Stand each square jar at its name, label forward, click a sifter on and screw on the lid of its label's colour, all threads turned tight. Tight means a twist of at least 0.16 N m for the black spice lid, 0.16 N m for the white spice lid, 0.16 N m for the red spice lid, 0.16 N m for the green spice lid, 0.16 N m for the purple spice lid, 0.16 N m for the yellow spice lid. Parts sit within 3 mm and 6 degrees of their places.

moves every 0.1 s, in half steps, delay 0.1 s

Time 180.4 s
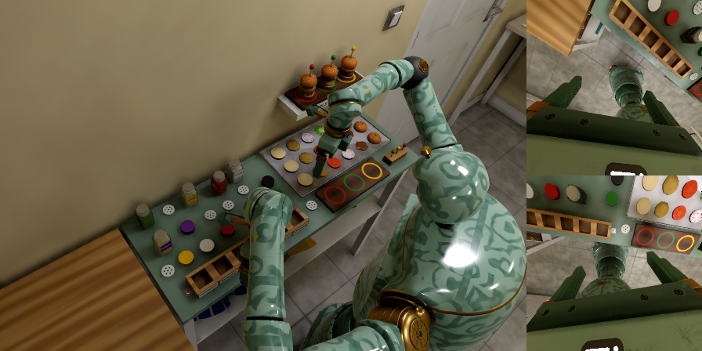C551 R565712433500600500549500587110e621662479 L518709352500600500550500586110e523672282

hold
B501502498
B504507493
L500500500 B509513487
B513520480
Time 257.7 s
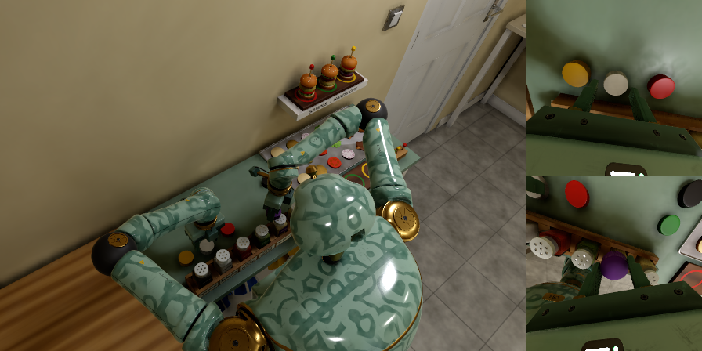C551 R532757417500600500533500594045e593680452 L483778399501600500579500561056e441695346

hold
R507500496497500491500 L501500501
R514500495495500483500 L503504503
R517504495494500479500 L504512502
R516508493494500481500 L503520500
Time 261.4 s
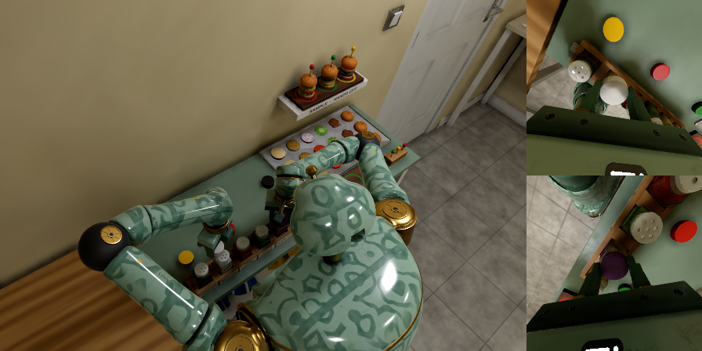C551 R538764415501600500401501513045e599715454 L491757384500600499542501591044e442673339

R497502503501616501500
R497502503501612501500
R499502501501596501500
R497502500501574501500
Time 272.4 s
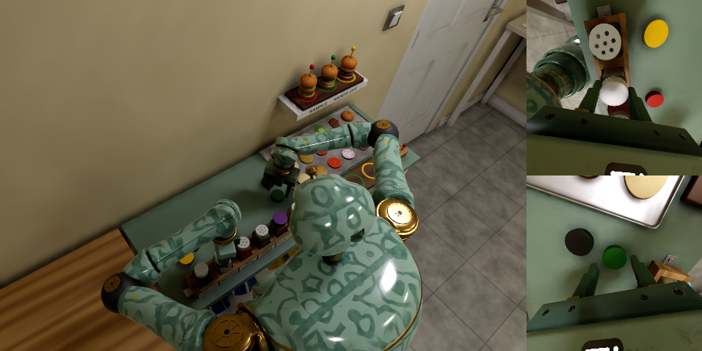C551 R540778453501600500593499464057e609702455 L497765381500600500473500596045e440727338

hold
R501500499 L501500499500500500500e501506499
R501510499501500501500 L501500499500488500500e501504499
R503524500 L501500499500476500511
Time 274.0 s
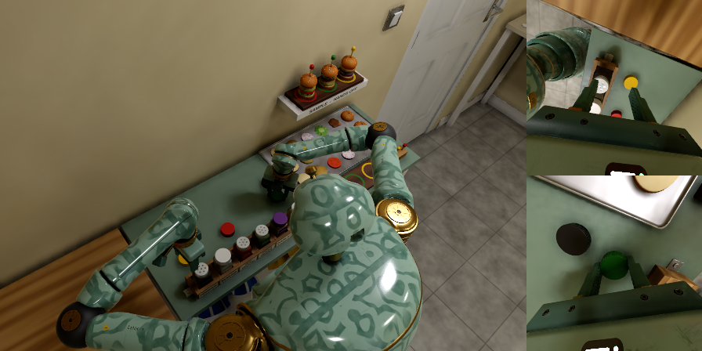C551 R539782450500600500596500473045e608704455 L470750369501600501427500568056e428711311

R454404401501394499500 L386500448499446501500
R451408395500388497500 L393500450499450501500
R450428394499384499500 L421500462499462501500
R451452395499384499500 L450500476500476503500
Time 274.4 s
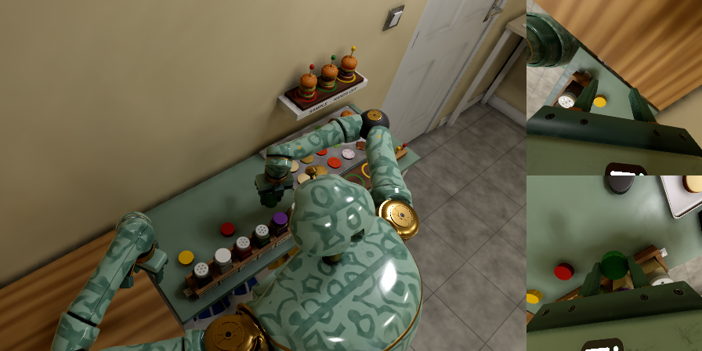C551 R530764432500600501591499540045e597691455 L447750358501600500407501536056e428709290

R452476399499390499500 L478500491
R456490407500400500500
R467498430499426501500 L500498500500500500500
R482500457497454500500
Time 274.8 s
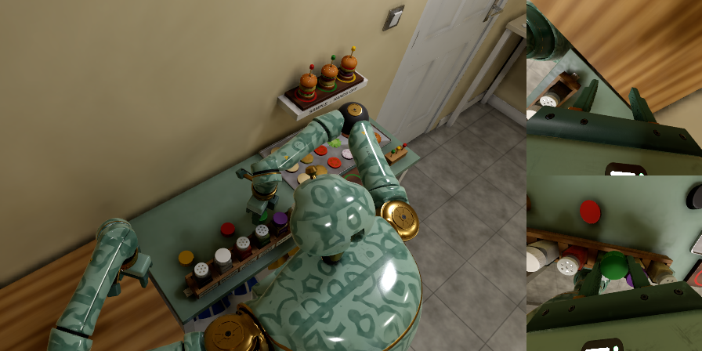C551 R521757411500600501536499593045e578683450 L440750355500600500404500526056e429709285

R491500481497478500500
R497500494
hold
hold
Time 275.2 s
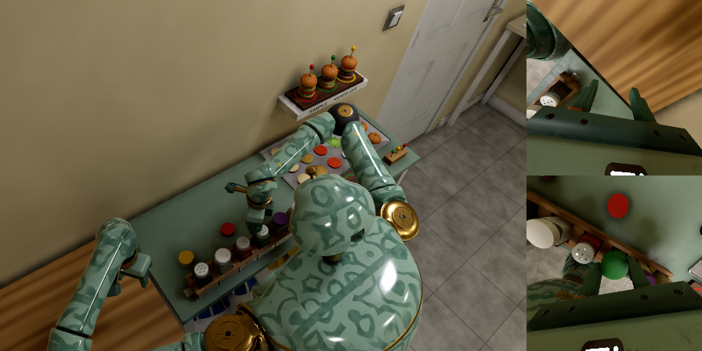C551 R518758405500600500515500599045e573683449 L441750355500600500403500526056e429708285

hold
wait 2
R507500499499500493500
R513500496498500486500
R517504495498500480500
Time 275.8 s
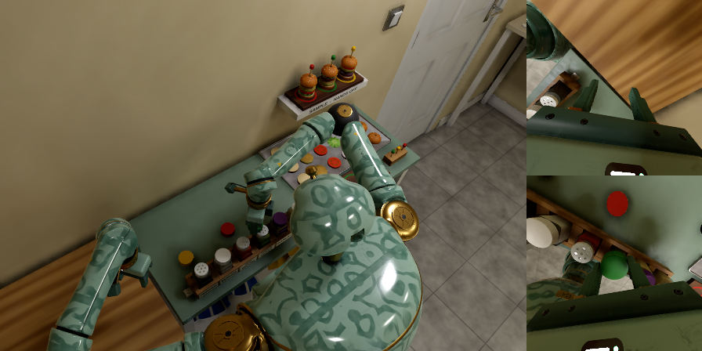C551 R519758405503600500515500599045e573683448 L441750355500600500403500526056e429708285

R519508496498502480500
R516510496496504487500
R514510498499510496500
R514506498500524500500
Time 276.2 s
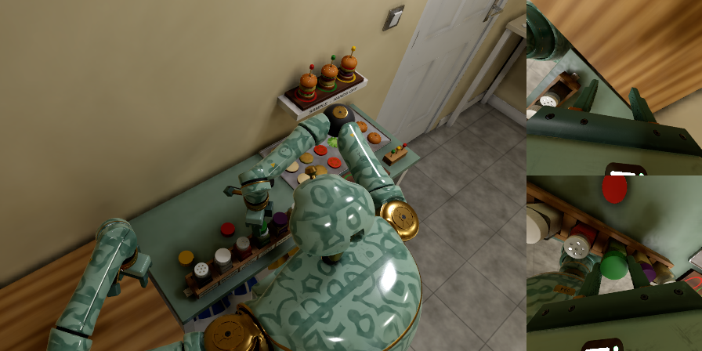C551 R522759404514599497518500598045e570683447 L440750355500600500403500526056e429708285

R516502496501540501500
R510504496504552507500
R504506499507556513500
R501508499511554520500
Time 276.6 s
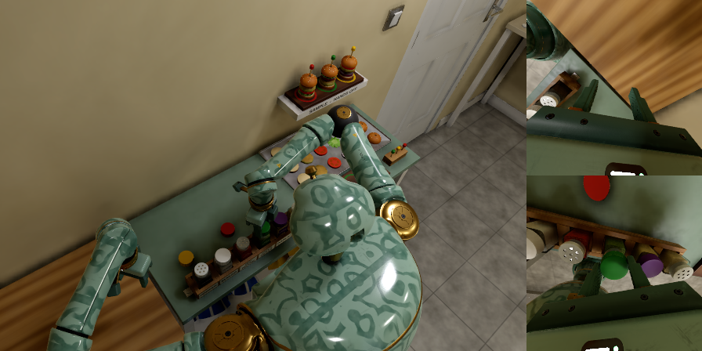C551 R524761404510599496546499589045e573686449 L441750355500600500403500526056e429708285

R501508499516552523500
R500508497515552516500
R500510497507552507500
R500512500497552500500
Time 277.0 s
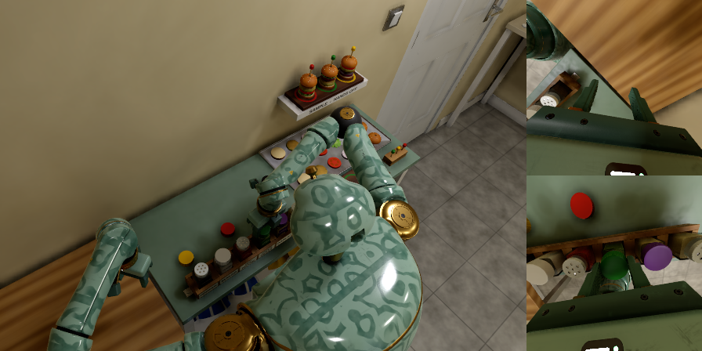C551 R524762404497600504576500566045e576688451 L441750355500600500403500526056e429708285

R500512503490552495500 L500500500
R499508501492558497500
R500506500496568498500
R500506500500588500500
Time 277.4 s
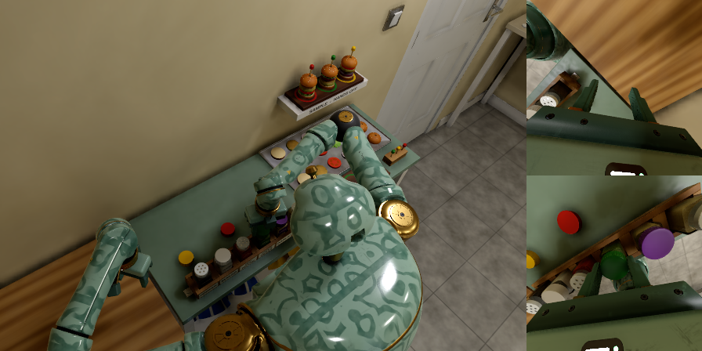C551 R524764404499600501595500531045e577692452 L441750355500600500403500526056e429709285

R500506500500604500500
R500506500499614501500e507542504
R499506501499616501500
R499506501499616501500
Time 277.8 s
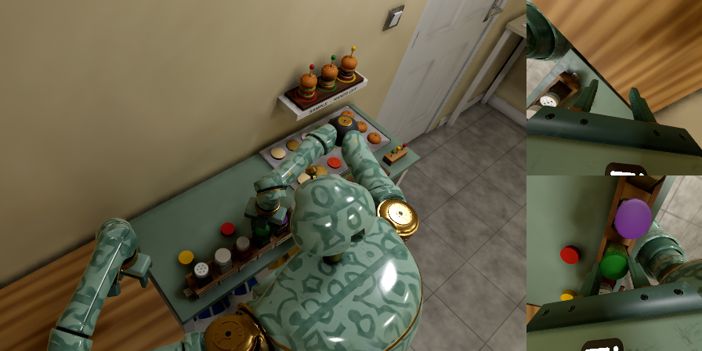C551 R524764404500600501595500468045e578698452 L441750355500600500403500526056e429709285

R499506501500616500500
R499504501501616501500
R499504501501616501500
R499504501500616503500
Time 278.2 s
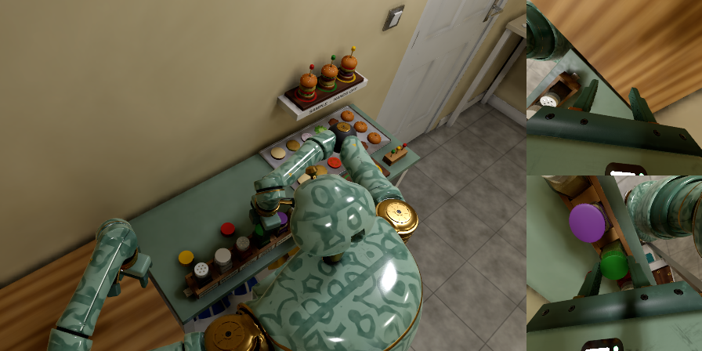C551 R524764404500600500531500405045e578705452 L441750355500600500403500526056e429709285

R499504501500616503500e504546496
R497504503501616501500
R497504503500616500500
R499504501500616500500
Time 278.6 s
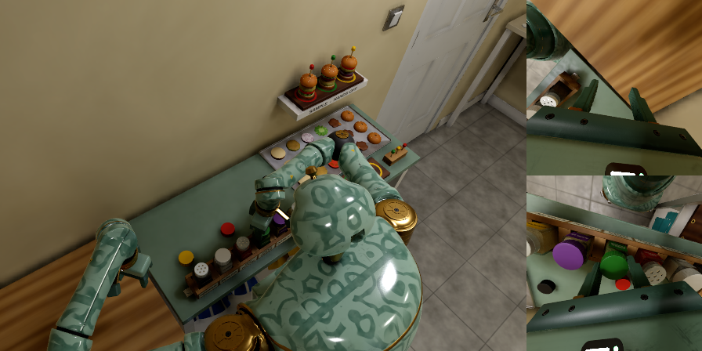C551 R524764404500600500460500408045e579713452 L441750355500600500403500526056e429709285

R499504501501616501500
R499504501501616501500
R499504501500616503500e502520496
R499504501500616503500e503508500
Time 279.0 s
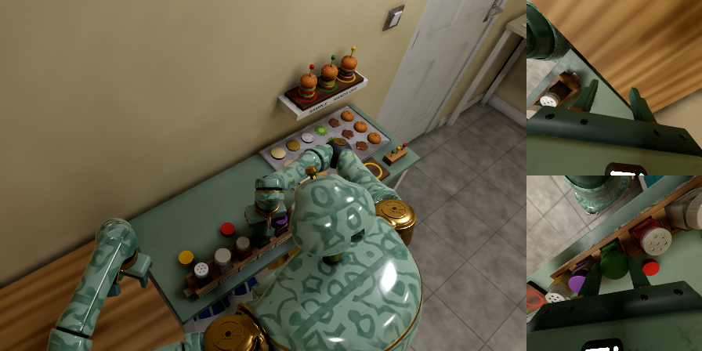C551 R524764404500600501403500477045e579720450 L440750355500600500403500526056e429709285

R499504501500616503500e503502500
R499504501500616503500e504504499
R499504501500612503500
R497504503500598503500
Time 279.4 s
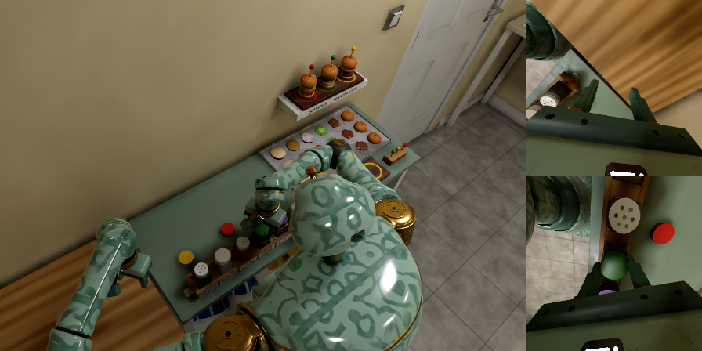C551 R524764404500600500417500556045e579721450 L440750355500600500403500526056e429708285

R497504503500578503500
R497504503501546501500
hold
hold
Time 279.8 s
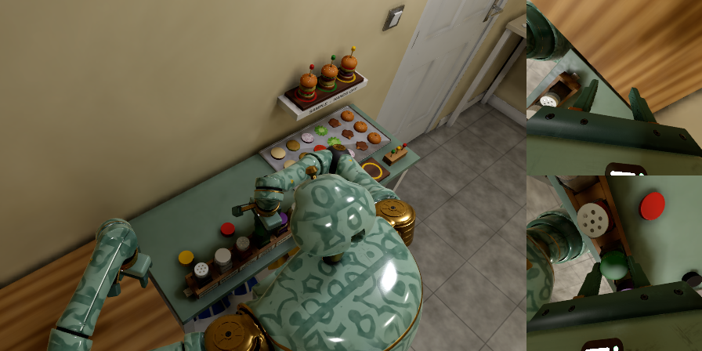C551 R524764404500600500451501587045e579725449 L441750355500600500403500526056e429708285

R500502503
R500502503501500501510
hold
hold
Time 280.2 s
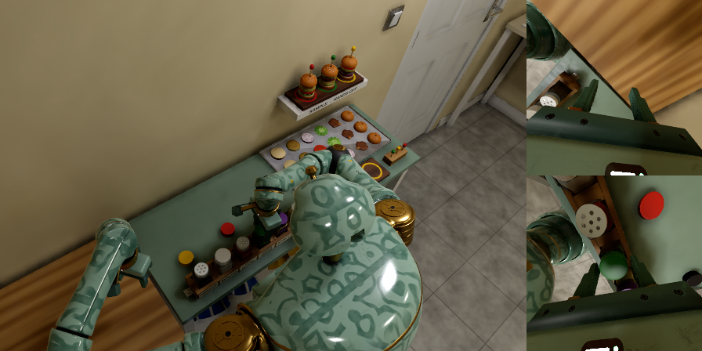C551 R524765404500600500452500588055e579725449 L440750355500600500403500526056e429708285

hold
R500500500501494501500
R500500500500466500500
R500498500500434500500
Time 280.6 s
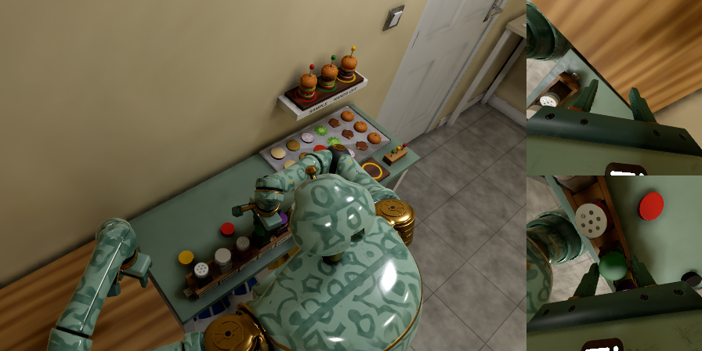C551 R524765404500600500448499586055e579725449 L440750355500600500403500526056e429708285

R500498500500408500500
R501500499501394499500
R501500499501386499500
R501498499500384500500
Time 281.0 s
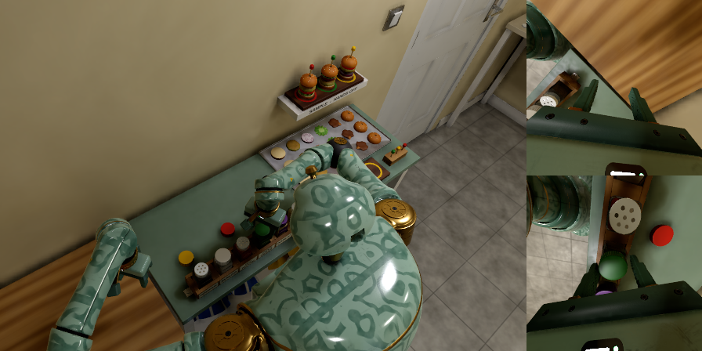C551 R524765404500600501406500535055e579719450 L440750355500600500403500526056e429708285

R500498500500384500500
R500498500500386500500
R500500500500386500500
R501500499501386499500
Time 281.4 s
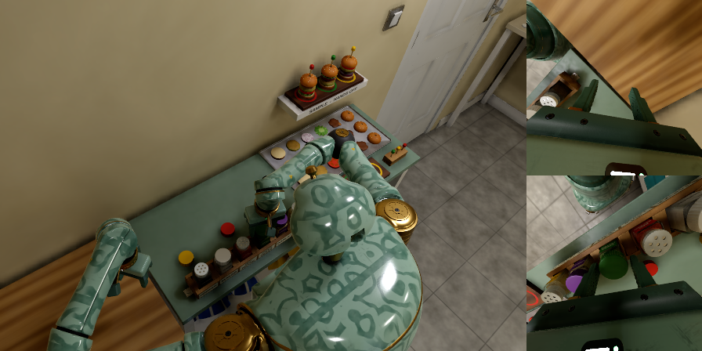C551 R524765404499600500411500455055e579711452 L440750355500600500403500526056e429708285

R501498499501384499500
R501498499500384500500
R500498500499384499500
R501500499500384497500
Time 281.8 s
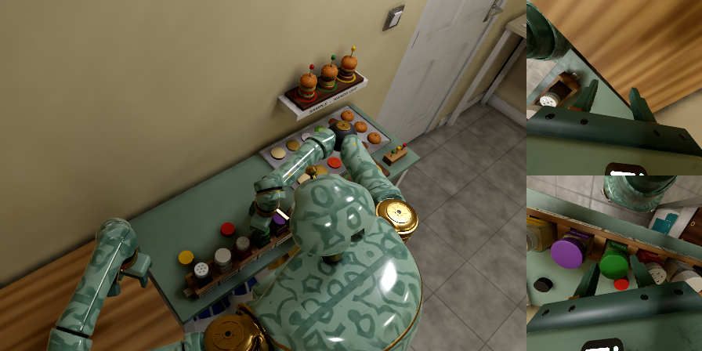C551 R524765404499600501464500407055e578703452 L440750355500600500403500526056e429708285

R501498499500386500500
R501498499500386500500
R500498500500384500500
R500500500500386500500
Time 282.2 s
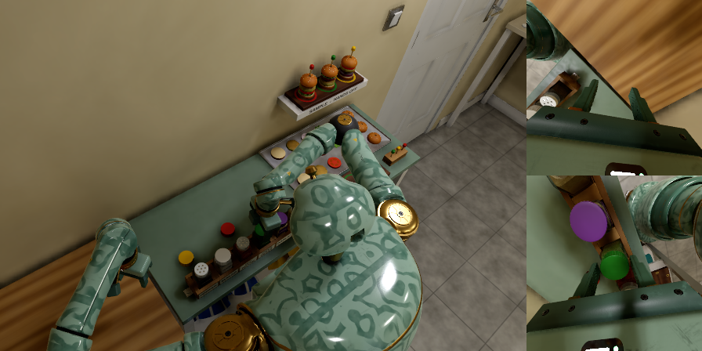C551 R524765404500600501553501415055e577696452 L440750355500600500403500526056e429708285

R500500500500398500500
R501498499500416500500
R501498499500450500500
hold
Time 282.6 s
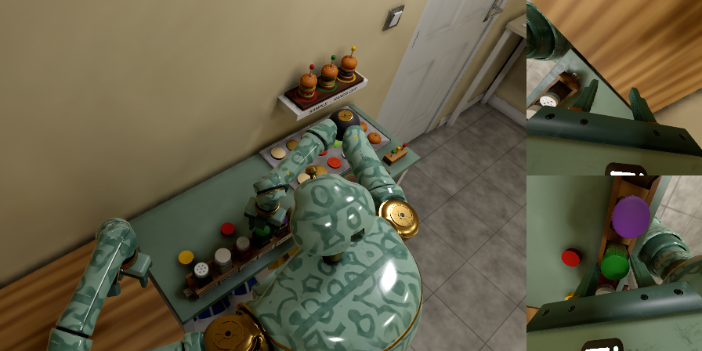C551 R524765404499600500592501462055e576691451 L440750355500600500403500526056e429708285

R500500500
R500500500500500500483
hold
hold
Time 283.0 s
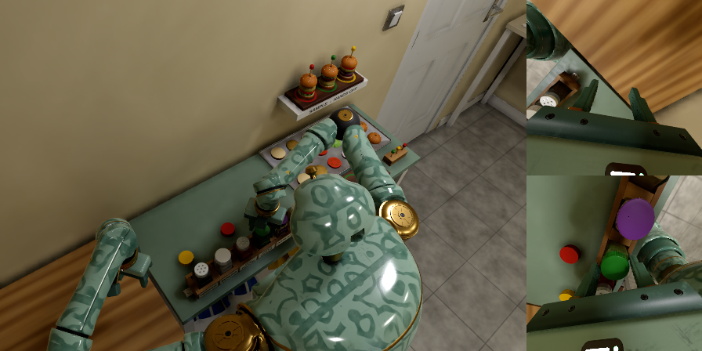C551 R524765404500600500595500470045e576690451 L440750355500600500403500526056e429708285

hold
R500500500500506500500
R500500500500530500500
R500500500500560500490
R500500500500588500500
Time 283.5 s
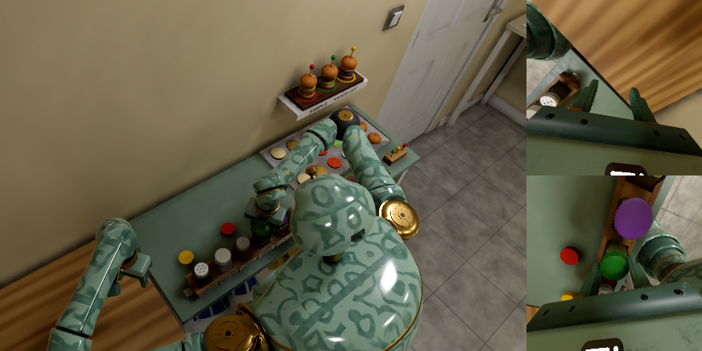C551 R524765404500600500593500462045e576691451 L440750355500600500403500526056e429708285

R500500500500606500500
R500500500501614501500
R500500500500614503500
R500500500500614503500
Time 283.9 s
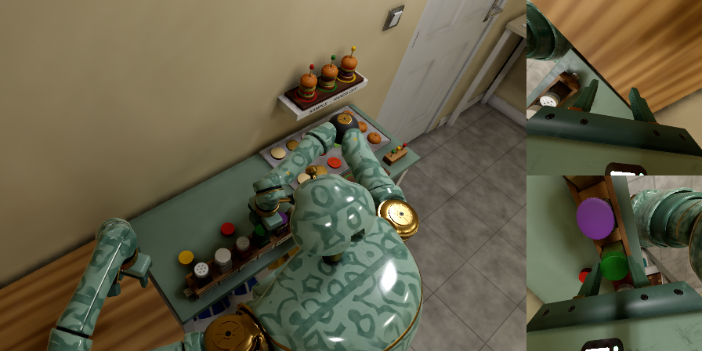C551 R524765404500600500546500411045e577696452 L440750355500600500403500526056e429708285

R499500501501616501500e506540503
R497500500501616501500
R497500500501616501500
R499500501501616501500
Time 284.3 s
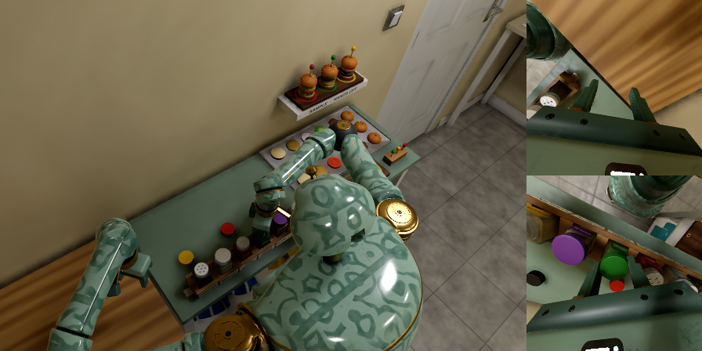C551 R524765404500600500466500406045e578704452 L441750355500600500403500526056e429708285

R499500501500616503500
R499500501500616503500
R499500501501614501500
R499500501501614501500
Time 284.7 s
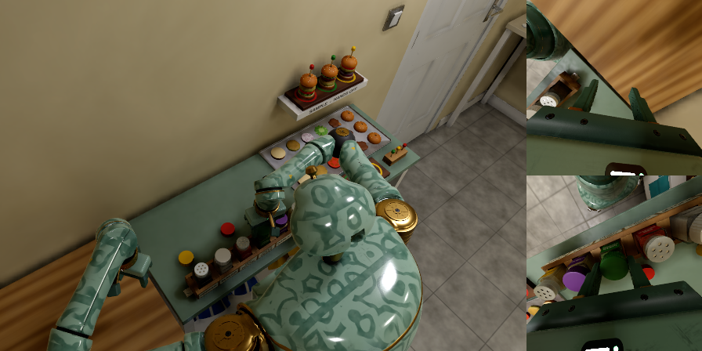C551 R524765404500600500412500452045e579711452 L440750355500600500403500526056e429708285

R499500501500616503500
R499500501500616503500
R497500500500614503500
R497500500500602503500
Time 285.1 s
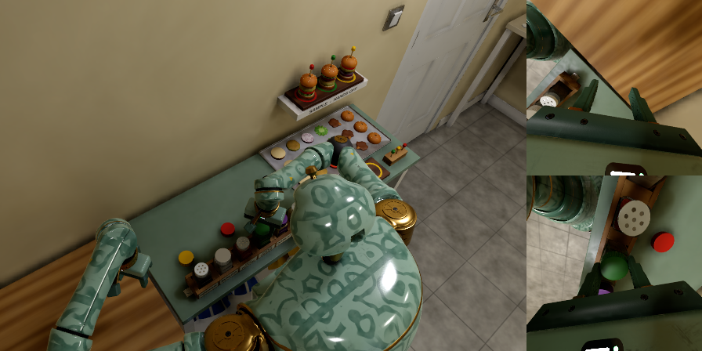C551 R524765404501600500409501541045e579718451 L440750355500600500403500526056e429708285

R497500500501588501500
R496500501501560501500
R496500501501532501500
hold
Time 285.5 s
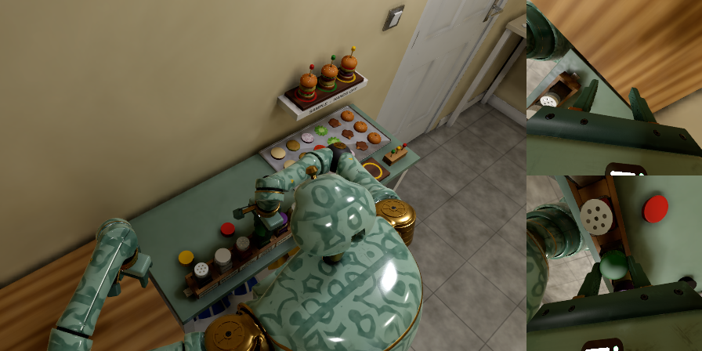C551 R524765404500600500445500584045e579724449 L441750355500600500403500526056e429708285

L500500500
hold
hold
R496500501501490501500 L485500490500494500500
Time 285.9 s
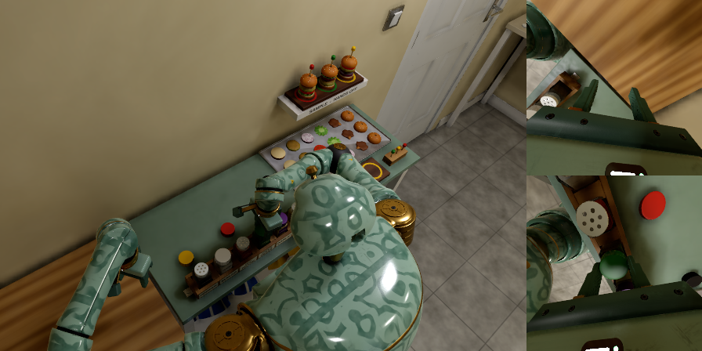C551 R524765404500600500450500586045e579724449 L441750355500600500403500526056e429708285

R496500501501478501511 L468500475500484500500
R497500500501480501500 L443500454500470500500
R500498500 L425498441500462500500
R501482499 L434498447500466500500
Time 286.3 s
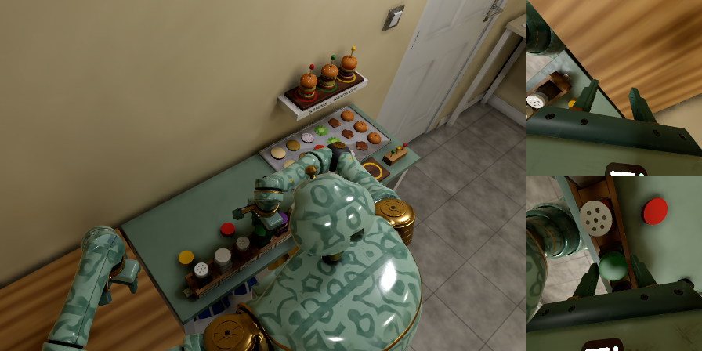C551 R524765404500600500441500581056e579723449 L432750349500600500401500512056e430707279

R501466499500498500500 L454498463500478500500
R501460501500494500500 L479500484500490500500
R502462511500488500500
R507474540500460500500
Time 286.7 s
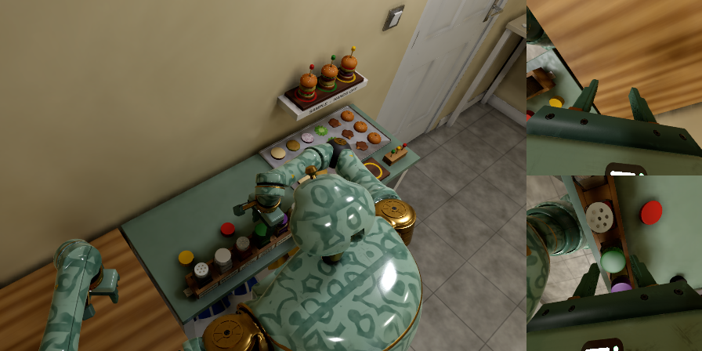C551 R524759404500600501439499579056e578720450 L424750342501600500400501498056e433705271

R510490572500430500500 L501498499
R514500599500406500500
R516506614501392499500
R517518618501386499500
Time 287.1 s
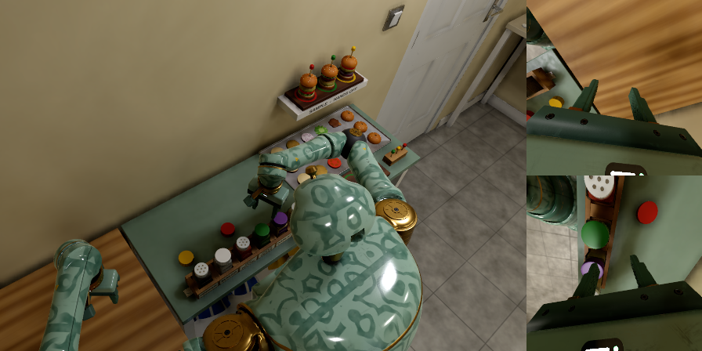C551 R526757420499600500407499538056e588712454 L424750342501600500400501498056e433705271

R516536617500384500500
R515556618500384500500
R515570618503384500500
R515572618503386500500
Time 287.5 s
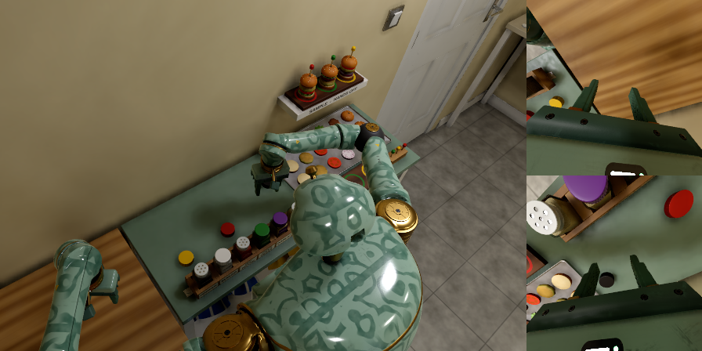C551 R529766445500600499409500458056e600706455 L424750342501600500400501498056e433705271

R515562612501392501500
R513542587501416501500
R508524555503444500500
R502510526503470500500
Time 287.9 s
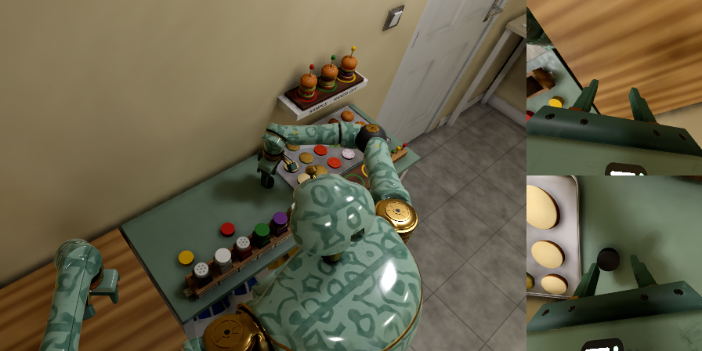C551 R531777464500600499452499412056e602707455 L424750342501600500400501498056e433705271

hold
hold
hold
hold
hold
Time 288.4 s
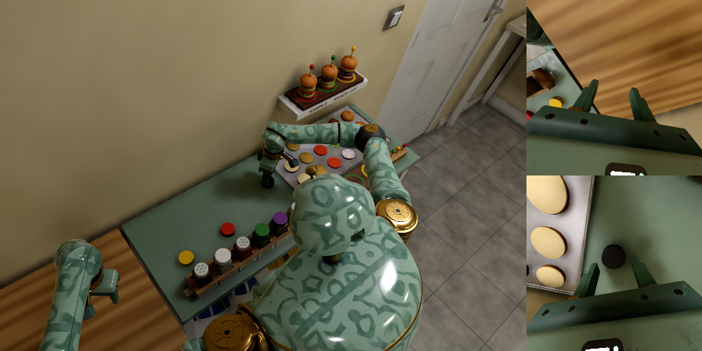C551 R531778468500600501464500407056e602707455 L424750342501600500400501498056e433705271

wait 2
R503512500
R506526500
R506534500
R503534500
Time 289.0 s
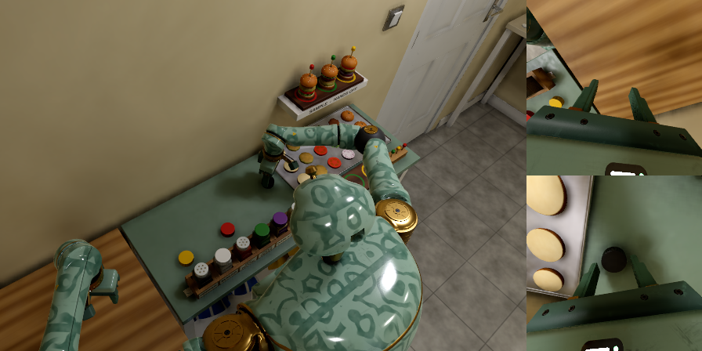C551 R532781468500600500464500407056e602709455 L424750342501600500400501498056e433705271

R500524500
R499512499500500500482
hold
hold
